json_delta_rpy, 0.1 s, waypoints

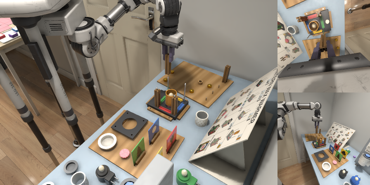R 630 -69 240, -1 -1 -100, -85 52 0, 19. Base. Camera 647 -860 754, -15 73 -66, 99 13 -8

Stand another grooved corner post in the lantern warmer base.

{"arm": {"position": {"x": 1.5, "y": 0.5, "z": -10.9}, "rotation": {"roll": 0.0, "pitch": -0.2, "yaw": -0.1}, "grip": 0.00}, "base": {"forward": -0.5, "left": -0.4, "turn_left": 0.0}}
